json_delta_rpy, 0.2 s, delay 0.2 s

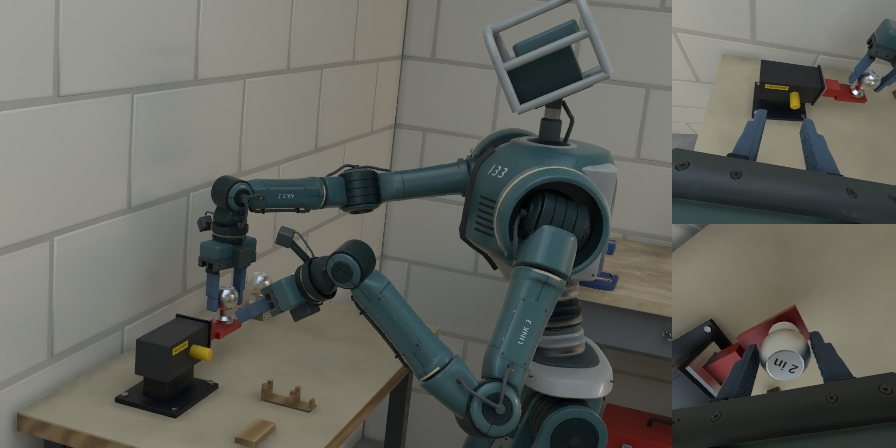R 589 -27 120, 0 1 -100, -58 -81 -1, 58. L 514 242 200, 71 -41 -57, -50 -87 1, 40. Base. Camera 399 1773 733, 0 -97 -24, -100 -2 9

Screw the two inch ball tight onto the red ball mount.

{"right": {"rotation": {"roll": -0.1, "pitch": -0.3, "yaw": 24.0}}}
